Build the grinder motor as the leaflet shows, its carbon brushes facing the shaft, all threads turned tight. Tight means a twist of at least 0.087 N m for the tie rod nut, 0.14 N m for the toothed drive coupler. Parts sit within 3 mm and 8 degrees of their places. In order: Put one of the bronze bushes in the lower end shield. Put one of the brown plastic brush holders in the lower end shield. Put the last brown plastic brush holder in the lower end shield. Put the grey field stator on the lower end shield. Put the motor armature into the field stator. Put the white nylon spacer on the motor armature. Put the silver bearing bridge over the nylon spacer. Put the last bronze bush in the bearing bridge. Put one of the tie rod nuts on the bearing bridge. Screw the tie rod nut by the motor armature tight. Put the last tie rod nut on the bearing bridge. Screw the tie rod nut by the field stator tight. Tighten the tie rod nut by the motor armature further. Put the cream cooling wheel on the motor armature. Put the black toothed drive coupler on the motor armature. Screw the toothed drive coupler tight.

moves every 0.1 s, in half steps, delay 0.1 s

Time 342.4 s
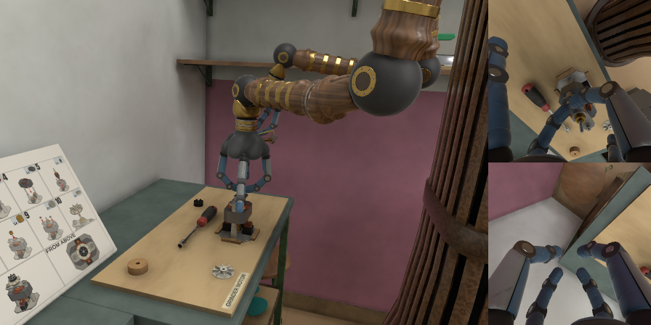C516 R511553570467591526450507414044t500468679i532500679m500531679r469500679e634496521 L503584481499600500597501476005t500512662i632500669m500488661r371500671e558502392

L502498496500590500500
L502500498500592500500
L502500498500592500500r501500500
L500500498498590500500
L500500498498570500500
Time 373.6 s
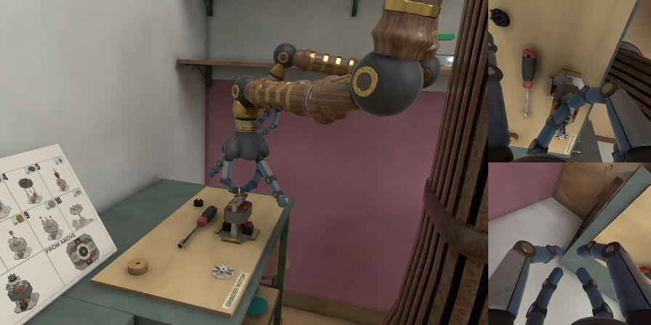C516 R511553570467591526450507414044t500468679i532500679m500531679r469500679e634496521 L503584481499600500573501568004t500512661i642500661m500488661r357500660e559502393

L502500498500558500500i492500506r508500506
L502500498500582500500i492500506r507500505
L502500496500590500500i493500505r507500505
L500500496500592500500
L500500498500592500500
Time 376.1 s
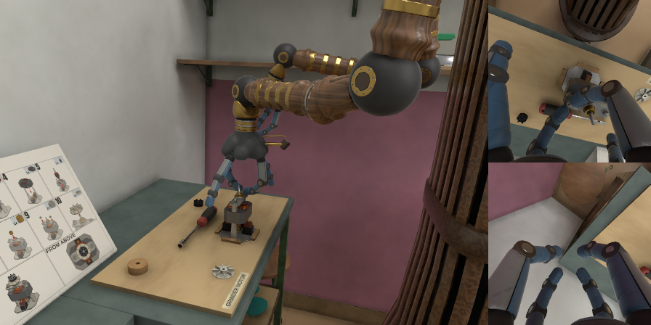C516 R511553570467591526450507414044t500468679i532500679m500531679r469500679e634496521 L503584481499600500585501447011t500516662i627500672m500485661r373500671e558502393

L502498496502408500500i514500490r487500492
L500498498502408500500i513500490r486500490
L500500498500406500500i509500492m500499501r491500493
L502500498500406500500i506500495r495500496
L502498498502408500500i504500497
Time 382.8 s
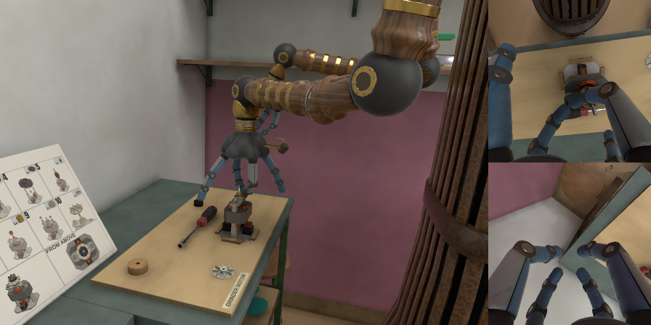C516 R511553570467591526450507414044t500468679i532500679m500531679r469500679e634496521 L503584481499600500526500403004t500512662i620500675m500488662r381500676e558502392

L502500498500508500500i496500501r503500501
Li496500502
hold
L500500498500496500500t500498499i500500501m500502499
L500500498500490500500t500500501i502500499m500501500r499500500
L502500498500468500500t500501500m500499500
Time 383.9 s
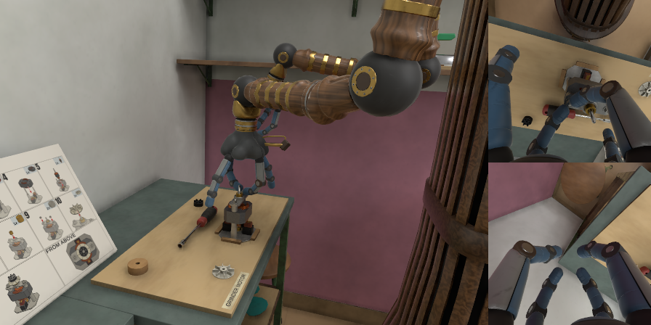C516 R511553570467591526450507414044t500468679i532500679m500531679r469500679e634496521 L503584481499600500580501440011t500515662i618500676m500485662r383500677e558502393

L500498498502408500500i517500490r483500490
L500498498502408500500i520500488r480500487
L502498496502408500500i517500488r484500489
L502498496500408500500i511500491r488500491
L502500498500408500500r492500494
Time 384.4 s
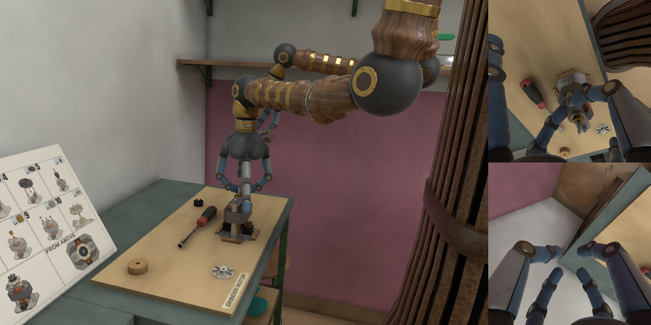C516 R511553570467591526450507414044t500468679i532500679m500531679r469500679e634496521 L503584481499600500597501524013t500517662i640500662m500484662r361500663e559502393

L500500498502414500500i504500497r495500496
L500498498502446502500
Li501500499
L502498496500498500500
hold
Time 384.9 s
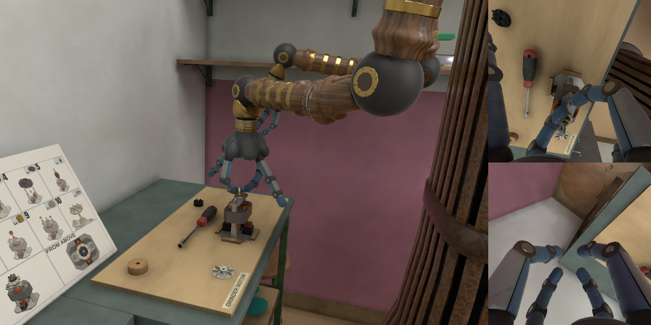C516 R511553570467591526450507414044t500468679i532500679m500531679r469500679e634496521 L503584481499600500573501568013t500517662i645500659m500484663r354500658e559502393

L502500498500500500500t500498500m500502500
L502500498500492500500t500496500m500505500
L500498498500484500500t500496500
L500498498500488500500t500495500m500505500
L502498498500502500500t500496500m500505500
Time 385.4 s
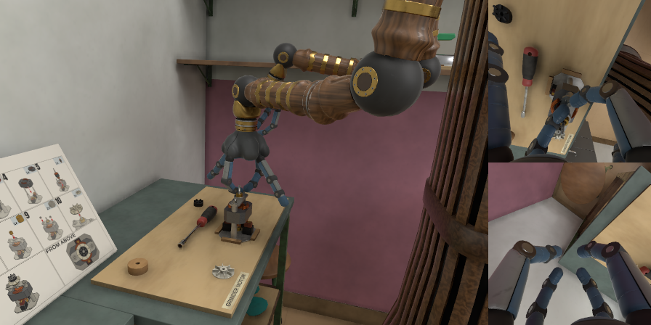C516 R511553570467591526450507414044t500468679i532500679m500531679r469500679e634496521 L503584481499600500568501574005t500513663i642500661m500488663r354500658e559502393

L502500496500532500500t500499499m500503498
L502500496500564500500t500498497i502500498m500506495r503500502
L502502496500578500500i501500499m500505495r504500504
L502500498500580500500t500496498i501500499m500506496r506500505
L502500498500580500500i501500499r506500504
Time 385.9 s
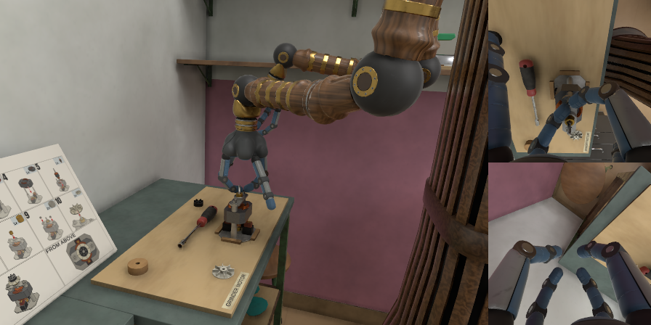C516 R511553570467591526450507414044t500468679i532500679m500531679r469500679e634496521 L503584481499600500594501535004t500512662i640500663m501489662r357500660e559502393

L502500498500580500500t500495498i501500499m499507496r504500503
L502500498500580500500t500495497i500500499m499508495r504500503
L500502498500578500500t500494496i501500499m499509494r504500503
L500502496498578500500i501500499m500510493r505500503
L500502496498576500500t500493495m499511492r504500503
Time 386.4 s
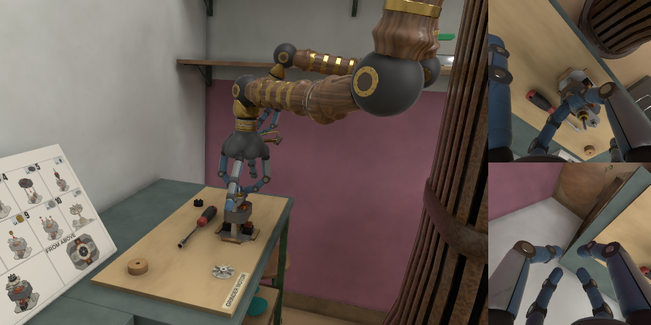C516 R511553570467591526450507414044t500468679i532500679m500531679r469500679e634496521 L503584481499600500589501454003t500511663i635500667m501489663r366500667e558502392

L500502498500556500500
L502502498500534500500t500492494i502500498m499513491r503500502
L502502496500520500500i502500498m499513490r504500502
L500502498500512500500
L500502498500506500500t500491493i503500497m499515489r503500502
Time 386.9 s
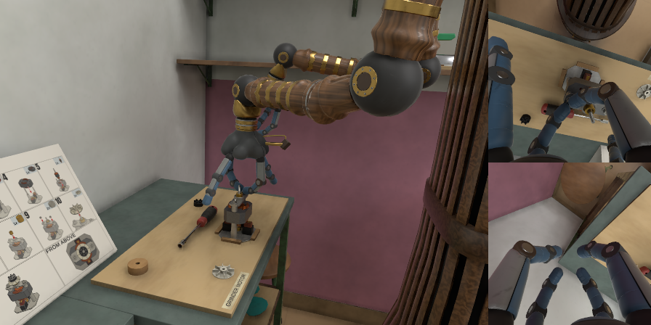C516 R511553570467591526450507414044t500468679i532500679m500531679r469500679e634496521 L503584481499600500569501428003t500511663i631500669m501489663r371500670e558502392

hold
Lt500490492i504500497m499516487r503500502
Li504500497m499517487r503500502
L502500496500498500500t500492494i503500498m499513490
L502500496500492500500t500497498i501500499m500505497r499500500
L500502498500482500500t500501500i501500500m500499500r498500499
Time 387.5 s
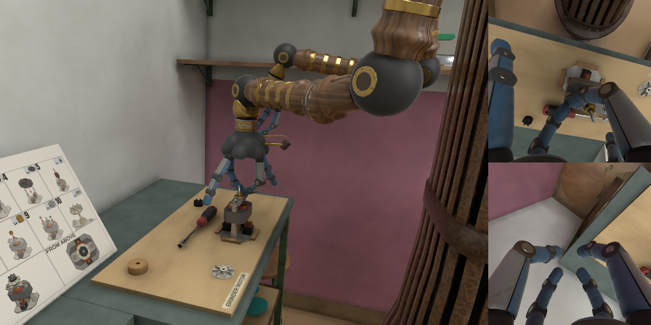C516 R511553570467591526450507414044t500468679i532500679m500531679r469500679e634496521 L503584481499600500568500427003t500511663i629500671m501489663r375500673e558502392

L502502498500452500500t500502500
L502500496500422500500t500502500m500497500
L502500496502408500500t500503500i500500501m500497500
L500500498502404502500t500504500i502500499m499495500r496500497
L500498498500406502500i509500493r489500492
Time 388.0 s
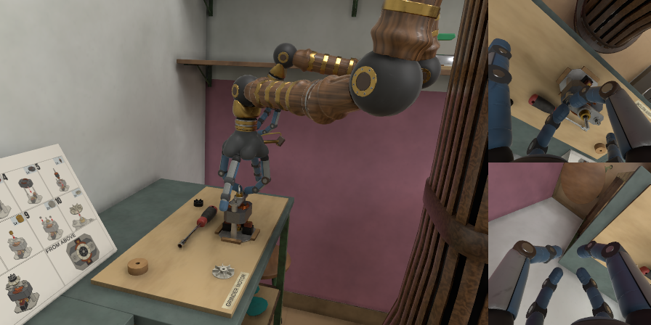C516 R511553570467591526450507414044t500468679i532500679m500531679r469500679e634496521 L503584481499600500599501489010t500515663i630500670m501485663r372500671e559502392

L500498498500408500500i508500494r486500490
L502498498502406500500i513500490r488500491
L502498498502412500500r492500494
L502498496500446500500r495500496
Li505500496
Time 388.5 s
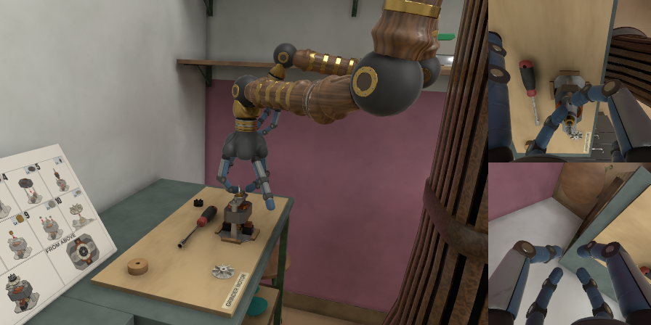C516 R511553570467591526450507414044t500468679i532500679m500531679r469500679e634496521 L503584481500600500580501559015t500517663i641500662m500482663r356500659e559502393

Li504500496r499500499
L500500498
L500500498502508500500t500497500m500503500r499500499
L502498498502540500500t500495500m500505500
L502498498500568500500t500495500m500505500
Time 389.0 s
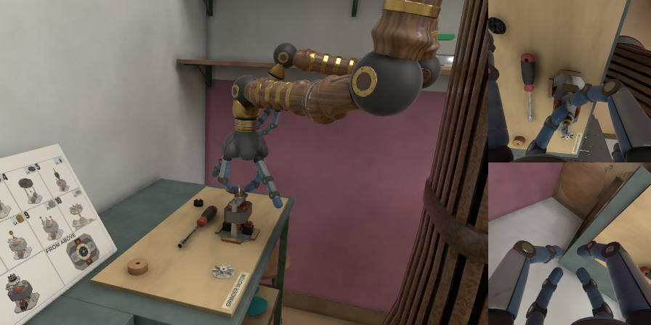C516 R511553570467591526450507414044t500468679i532500679m500531679r469500679e634496521 L503584481500600500582500557012t500515663i645500658m500484663r354500658e559502393

L502498498500552500500t500495500m500505500
L500500496500524500500t500497500m500505500
L500500496500534500500t500499499m500501499
L500500496500560500500t500497496i498500502m500505495r503500502
L502502496500574500500i495500504r505500504
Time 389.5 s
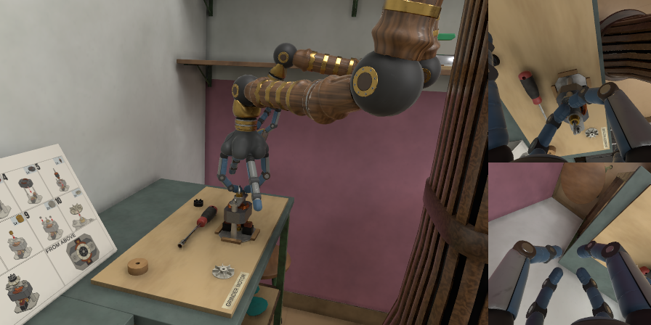C516 R511553570467591526450507414044t500468679i532500679m500531679r469500679e634496521 L503584481500600500599500513004t500512663i646500658m500488664r354500658e559502393

L502500496500576500500t500495497i494500505m500506496r506500505
L502500498498576500500i494500505m500507496
L500500498498576500500t500494497i495500504r505500504
L500500496500576500500i495500504m501509494r505500504
L500502496500576500500t500493496i495500503m502510494r505500504
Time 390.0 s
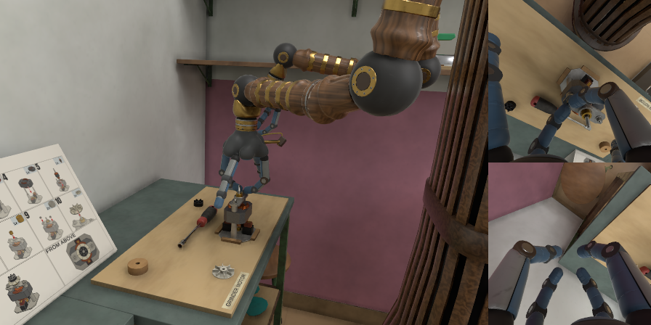C516 R511553570467591526450507414044t500468679i532500679m500531679r469500679e634496521 L503584481500600500583500444004t500512663i638500664m499488663r362500664e558502393

L500502498500576500500t500493495i496500503m503511493r505500503
L500502498500572500500i496500502m503512492r504500503
L500502498500554500500t500492494i497500502m504512491r503500502
L502502498500534500500i497500502m504513491r503500502
L502502498500520500500t500491493i497500502m504513490r503500502
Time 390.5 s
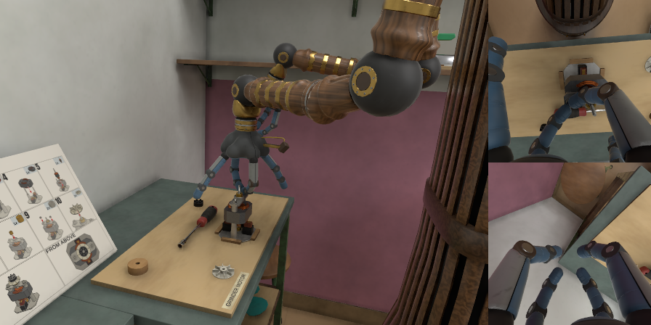C516 R511553570467591526450507414044t500468679i532500679m500531679r469500679e634496521 L503584481499600500535500406003t500511663i631500668m498488663r368500669e558502392

L502502498500512500500i497500502m504514489r503500502
L502502498500506500500i497500502r503500502
Lt500490492i497500502m505515488r503500502
Li497500502m505516488r504500502
Lt500489492i497500502m505517487
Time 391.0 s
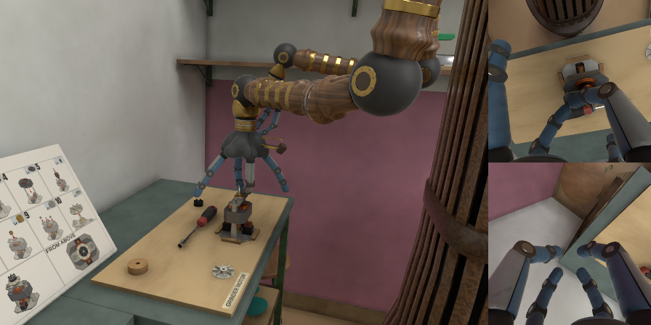C516 R511553570467591526450507414044t500468679i532500679m500531679r469500679e634496521 L503584481499600500526500404003t500511663i626500672m498488663r374500672e558502392

Lt499491493m503513490
L504502498500494500500t500497498i501500500m501505497r498500499
L504502498500482500500t500501500i502500499m500499500
L502502498500452500500t500502500
L502502498502420500500t500503500m500497500
L502500498502406500500t500503500m500497500
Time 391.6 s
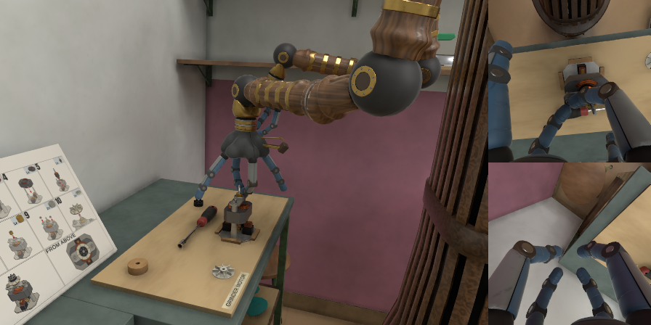C516 R511553570467591526450507414044t500468679i532500679m500531679r469500679e634496521 L503584481500600500550500413005t500512663i627500672m498488663r373500672e558502392

L502498498500404500500t500505500i504500498m500495500r496500498
L502498498500406500500i511500492m501496500r489500493
L500498498500406502500t500502500i513500491m502498500r486500490
L500498496502406502500i512500491r488500491
L502498496502406500500i508500493r492500493
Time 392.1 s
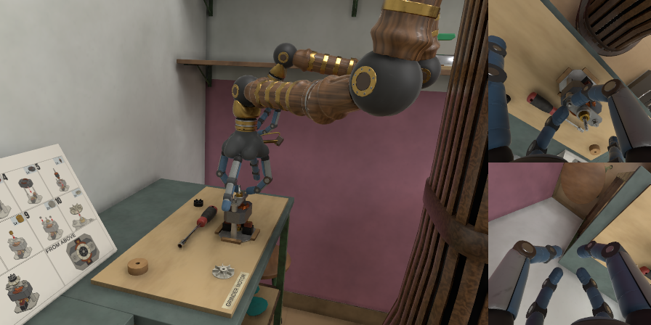C516 R511553570467591526450507414044t500468679i532500679m500531679r469500679e634496521 L503584481499600499599501486015t500518663i639500664m499483663r361500664e559502393

L502500498502408500500i504500496r495500496
L500500498500408500500i504500497r497500497
L502498498500406500500i505500496
L502498498502428500500
L502498496502466500500r496500496
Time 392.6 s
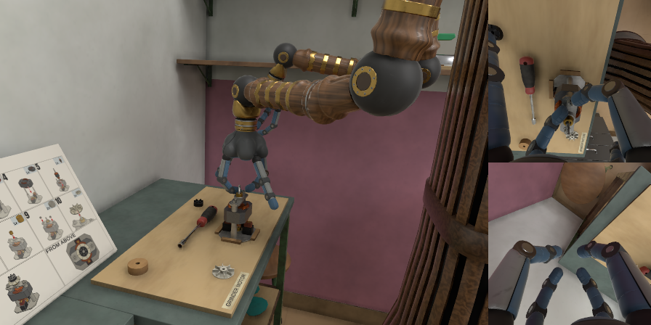C516 R511553570467591526450507414044t500468679i532500679m500531679r469500679e634496521 L503584481500600500574501567015t500518663i645500659m500483663r357500660e559502393

hold
hold
L500500498
Lt500499500m499501500r497500497
Lt500495500m500505500
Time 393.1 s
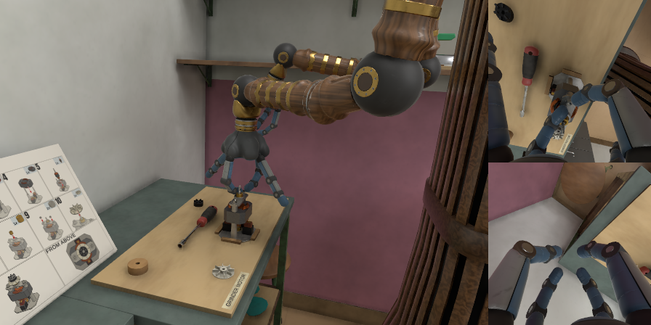C516 R511553570467591526450507414044t500468679i532500679m500531679r469500679e634496521 L503584481500600500568500573015t500517663i646500658m500483663r357500660e559502393

L502498498500498500500m500505500
Lt500495500m500505500
Lt500495500m500505500
L502500496500520502500t500497500m500501500
L502500496500550502500t500497497i499500501m500505495r498500498
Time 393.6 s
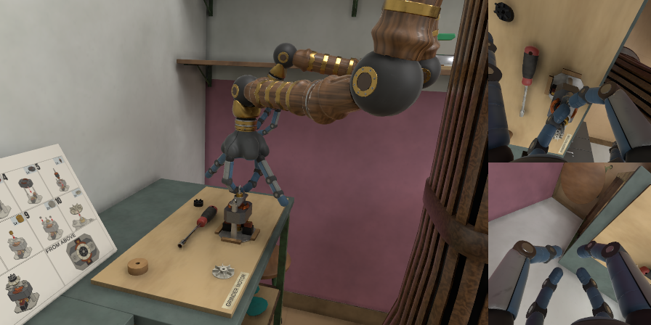C516 R511553570467591526450507414044t500468679i532500679m500531679r469500679e634496521 L503584481500600500569500572004t500511664i646500658m500488664r358500661e559502393

L500502496500566500500i497500502m500506495r499500499
L500502496500568498500i497500503r500501500
L502500496500548500500i496500503
L502500496500520500500t500496497i494500505m502507496r501500500
Lt500495496m503507495
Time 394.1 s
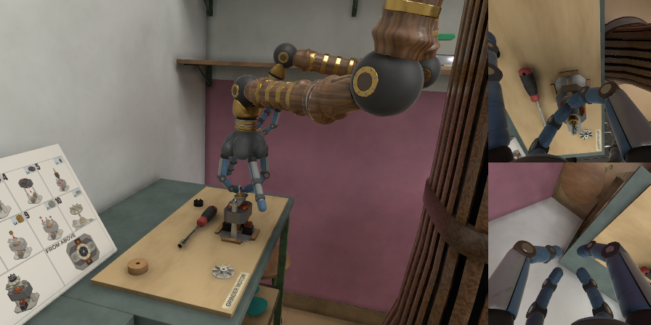C516 R511553570467591526450507414044t500468679i532500679m500531679r469500679e634496521 L503584481499600500595501530005t500512663i641500662m498488663r360500663e559502392

Li494500504m503508494r500499500
hold
L500500498500518500500t500494495i496500503m502510493r497500498
L500500498500542500500t500493495i496500503m503510492r499500499
L502500498500554500500t500493494i496500503m503511491
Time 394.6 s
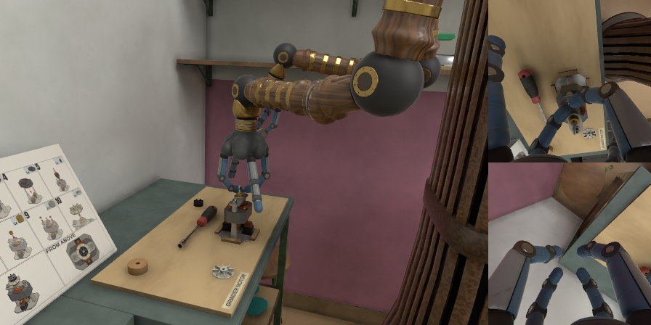C516 R511553570467591526450507414044t500468679i532500679m500531679r469500679e634496521 L503584481500600500598500520004t500512663i634500667m498488663r363500665e559502393

L502500496500556500500
L500500496500540500500t500492494i497500502m503513491r503500502
Li497500502m503513490r505500503
Lt499491493m503514490r505500504
L502500498500500502500i497500501m504514489r506500504
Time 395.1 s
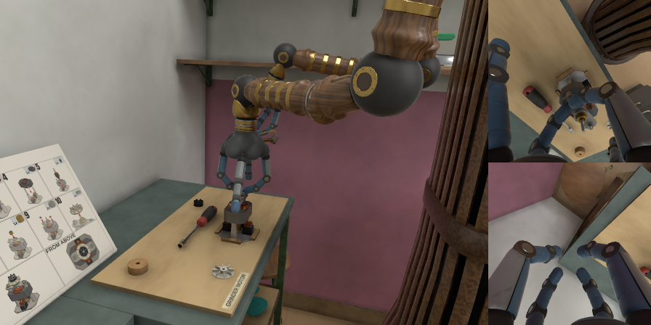C516 R511553570467591526450507414044t500468679i532500679m500531679r469500679e634496521 L503584481500600500599500487004t500512662i629500671m498488662r367500668e558502393

hold
Lt500490492i497500502m504516488r501500500
L502500498500520500500t500489492i496500502m504516487r502500501
L500500498500548498500t500489491i495500503m504517486r504500502
L500500498500564498500t500488491i496500502r506500503
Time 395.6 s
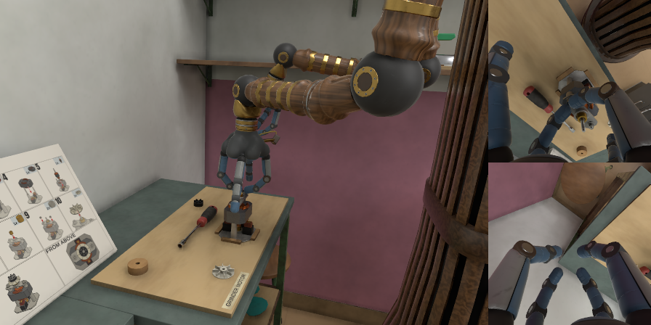C516 R511553570467591526450507414044t500468679i532500679m500531679r469500679e634496521 L503584481499600500597501476003t500511662i624500673m498489662r372500671e558502393

L500500498500568500500t499488490i497500502m504518485r505500503
L502500498500548502500i497500501m504519484r506500503
L502500498500520500500t499487489i496500501m504520483r506500503
hold
Lt499487489i498500501r504500502
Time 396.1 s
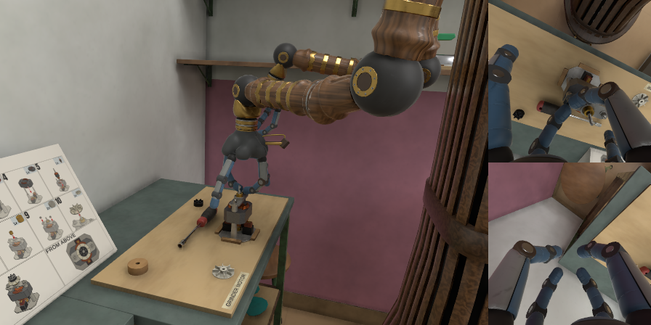C516 R511553570467591526450507414044t500468679i532500679m500531679r469500679e634496521 L503584481500600500579500439003t500511662i618500676m498489662r381500676e558502393

Lt499488490m503518485
L500500498500496502500t500495496m502509494r501500500
L500500498500490502500t500501500i501500500m500500501r498500499
L500500498500466500500i501500499m500499500
L502500496502434500500t500502500m500498500
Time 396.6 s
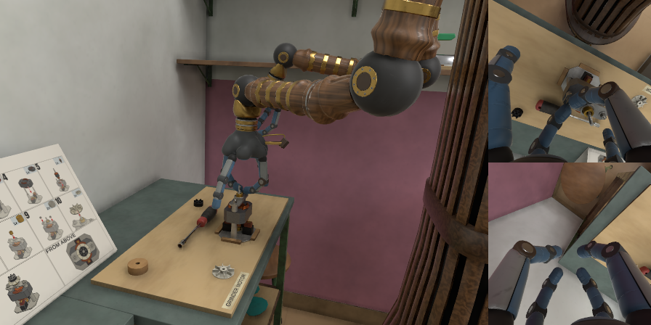C516 R511553570467591526450507414044t500468679i532500679m500531679r469500679e634496521 L503584481499600500586500450004t500512663i617500676m499489663r382500676e558502393

L502500496502416500500t500503500m500497500
L502500498500412500500t500504500i502500499m500495500r498500499
L500500498500412500500i507500497r493500497
L500498498502412500500i514500493m501497500r484500491
L502498498502438500500t500501500i516500491r484500490
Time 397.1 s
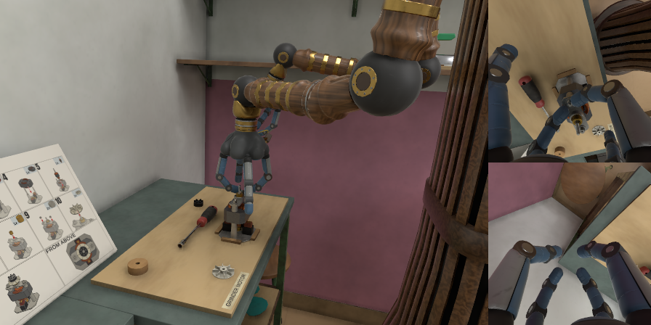C516 R511553570467591526450507414044t500468679i532500679m500531679r469500679e634496521 L503584481500600500596500529013t500517663i625500672m499483662r374500672e558502393

L502498496500476500500i516500490r484500488
Li514500490r488500491
Li510500492r491500493
hold
Rt500494502i509500503m500507502r490500503
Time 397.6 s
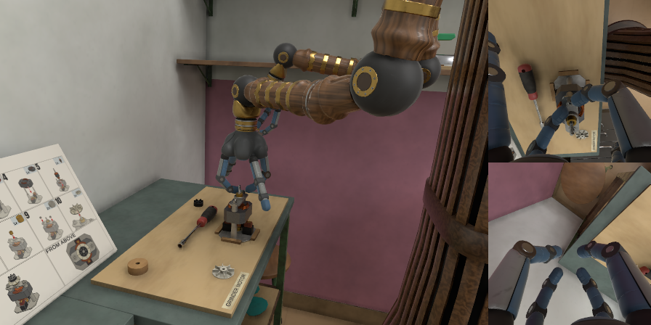C516 R511553570467591526450507414044t500468679i532500679m500531679r469500679e634496521 L503584481500600500592500540015t500517663i644500659m499483662r355500658e559502393

Rt500474507i543500507m500528507r469500507
Rt500447506i576500500m500554505r421500499
Rt500446501i592500481m500559500r404500480 Lr500500499
Rt500455494i563500479m500551493r429500477
Rt500473493i531500483r466500482 Lr498500498
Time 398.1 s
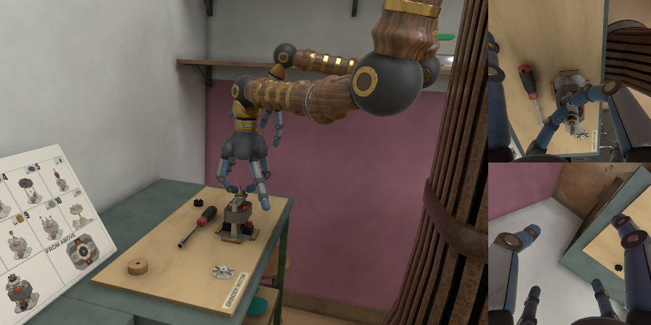C516 R511553570467591526450507414172t500405683i628500671m500596683r371500671e634496521 L503584481500600500592500539015t500517663i644500659m499483662r358500661e559502393

Rt500484496i514500490r485500489
Rt500492498i512500490r490500491
Rt500497499r493500494
Rt500503500m500499500 Lt500501500
R499496484496504498500t500512500m500493500
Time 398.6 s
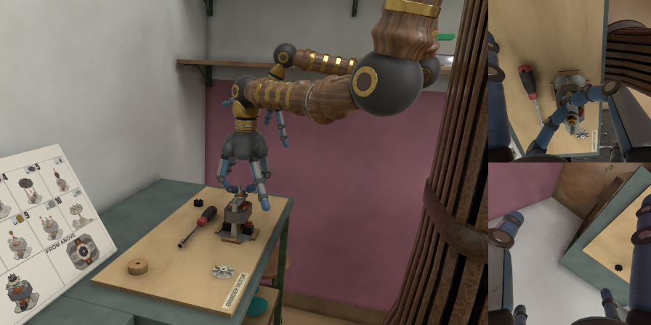C516 R511553570467591526450507414196t500390679i641500662m500609679r354500658e634496521 L503584481500600500592500539015t500517663i644500659m499483662r356500659e559502393

R498494464492510495500t500513500m500488500
R495496448490512495500t500510500m500489500 L500490498
R496502442490512495500t500507500m500489500 L500478498
R496504438492510495500t500505500m500489500 L501468492500498502500
R496506436492510495500t500505500m500489500 L497462484500498504500
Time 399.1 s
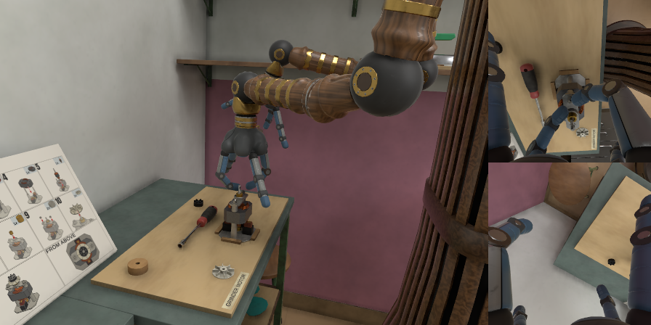C516 R510553557473594522442502419165t500406679i641500662m500591679r354500658e630498517 L503580480499600500592501540015t500518663i644500659m499483662r356500659e559502392

R496506438492510495500t500506500m500489500 L490458469501498508500
R496506438492508495500t500507500m500489500e482506493 L481456451501498508500
R496506438492508495500t500508500m500489500e482504493 L472458432499496510500
R496508436492508495500t500508500m500489500e481506489 L465462420499496510500
R496508438492508495500t500508500m500489500e481506487 L464468411499496510500
